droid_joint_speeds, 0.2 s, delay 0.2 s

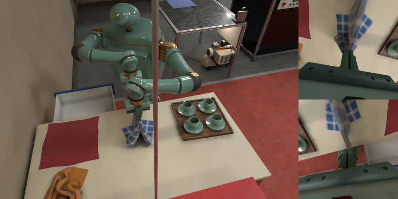R joints 116 -13 -86 86 140 -112 101, 367 143 996, 0 0 -100, 58 -81 0, 3. L joints 104 48 -77 97 141 -130 -46, 529 262 992, -1 -1 -100, -61 79 0, 2. Torso joints 239. Base. Camera 1120 612 1774, -65 -32 -69, -42 91 -2

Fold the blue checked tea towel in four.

[0.00, 0.00, 0.00, 0.00, 0.00, 0.00, 0.00, 0.95, -0.28, 0.02, 0.09, -0.02, -0.31, 0.17, -0.19, 0.96, 0.000, 0.000, 0.000, 0.00]
